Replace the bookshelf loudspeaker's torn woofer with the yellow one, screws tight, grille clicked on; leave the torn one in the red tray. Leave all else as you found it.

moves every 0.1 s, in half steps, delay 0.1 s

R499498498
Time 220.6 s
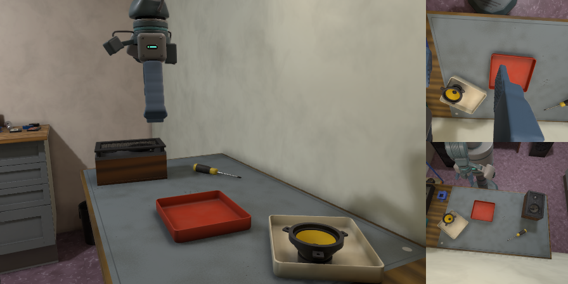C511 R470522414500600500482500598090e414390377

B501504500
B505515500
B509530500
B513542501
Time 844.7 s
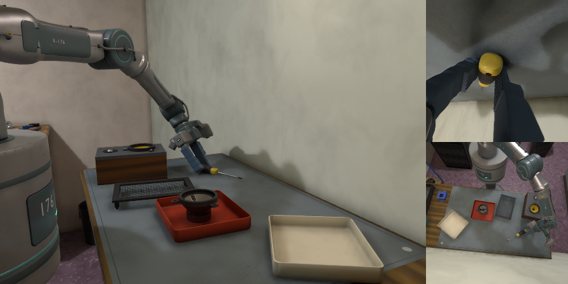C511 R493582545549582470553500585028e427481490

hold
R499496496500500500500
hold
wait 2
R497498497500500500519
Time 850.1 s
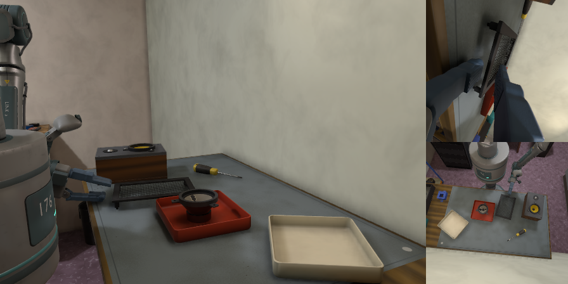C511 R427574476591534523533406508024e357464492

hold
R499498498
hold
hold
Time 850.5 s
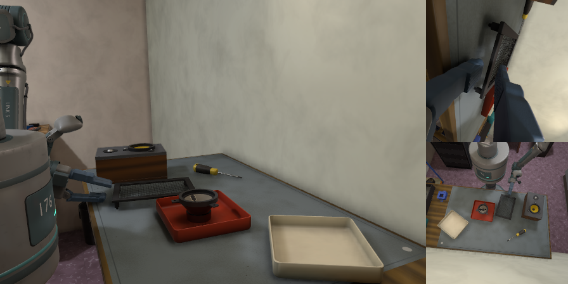C511 R427575477591534523533406508024e358464492

R504500500500502500500
R511504500
R516504502
R519504503500502500500
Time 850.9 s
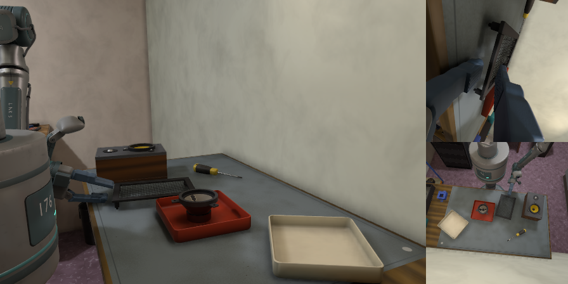C511 R428575477591534522533406508024e360465493

R519502503
R518500502
R518498502
R516496502
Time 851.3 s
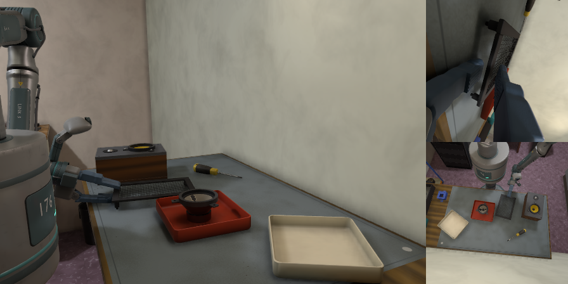C511 R432576478592534521533406508023e366465495

R513494501
R509490501
R506484500501500497500
R504480499502500493500
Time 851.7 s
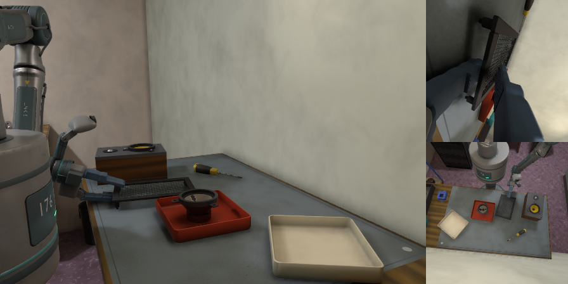C511 R435575479591534521533406508024e370464495

R502474499503500490500
R502472499503500486500
R504478499505500485500
R504484499503500486500
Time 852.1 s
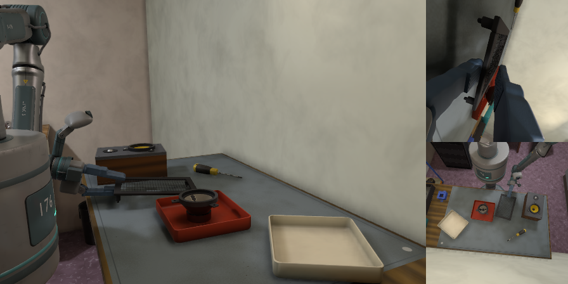C511 R436570479594526522525403506024e369464495

R502490499503500490500
hold
hold
hold
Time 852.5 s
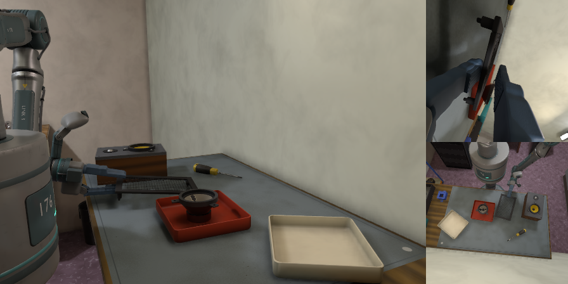C511 R436569479595521522520402504024e369467495

hold
hold
R501498497
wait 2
R499498498
hold
R499498498500500500476
R499496498
hold
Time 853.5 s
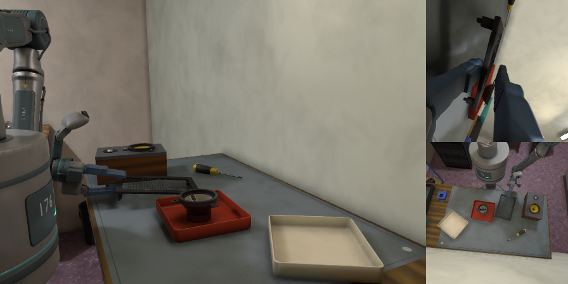C511 R437569479595521522520402504024e369467495

hold
hold
hold
R499496498
R499494498
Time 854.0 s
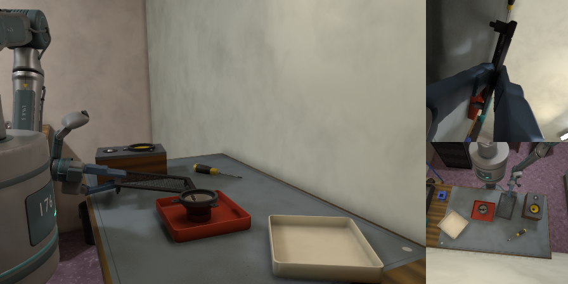C511 R437568479595521522520402504006e369467495

R499490498
R499486498
R499480498
R499474498
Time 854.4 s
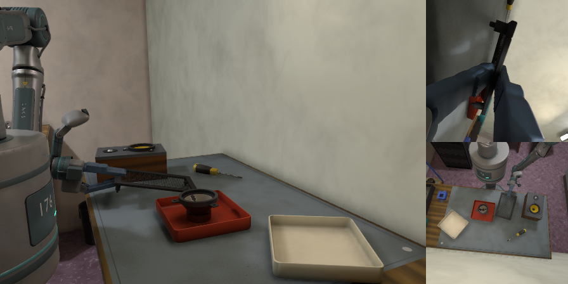C511 R437567479595521522521402505006e369465495

R499474498
R499476498
R499480498
hold
